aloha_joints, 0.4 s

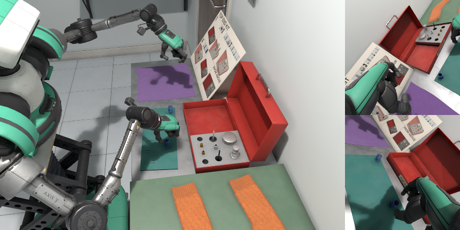R joints 47 26 -52 113 30 -81 31, 479 4 63, 1 0 -100, 87 49 0, 26, tips 15 19 125, 15 75 126, 6 44 74, -10 40 66, -21 39 60. L joints 58 65 -35 101 80 -73 -4, 545 301 195, 1 0 -100, -86 51 -1, 28, tips 16 -17 107, 16 -77 107, 6 -43 74, -10 -40 66, -21 -39 59. Torso joints 235. Base. Camera 448 -660 836, 6 71 -70, 99 -12 -3
[1.015, 1.136, -0.613, 1.771, 1.396, -1.270, -0.075, 0.29, 0.016, -0.017, 0.107, 0.016, -0.077, 0.107, 0.006, -0.043, 0.074, -0.010, -0.040, 0.066, -0.021, -0.039, 0.059, 0.814, 0.455, -0.912, 1.974, 0.518, -1.407, 0.544, 0.27, 0.015, 0.019, 0.125, 0.015, 0.075, 0.126, 0.006, 0.044, 0.074, -0.010, 0.040, 0.066, -0.021, 0.039, 0.060, 0.235, 0.000, 0.000, 0.000]

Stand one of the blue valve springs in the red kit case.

[1.018, 1.132, -0.616, 1.771, 1.390, -1.274, -0.072, 0.30, 0.016, -0.017, 0.106, 0.016, -0.077, 0.107, 0.006, -0.043, 0.074, -0.010, -0.041, 0.065, -0.021, -0.039, 0.059, 0.798, 0.458, -0.919, 1.965, 0.504, -1.385, 0.542, 0.21, 0.015, 0.023, 0.125, 0.015, 0.069, 0.126, 0.006, 0.044, 0.074, -0.010, 0.040, 0.066, -0.021, 0.039, 0.060, 0.235, 0.000, 0.000, 0.000]
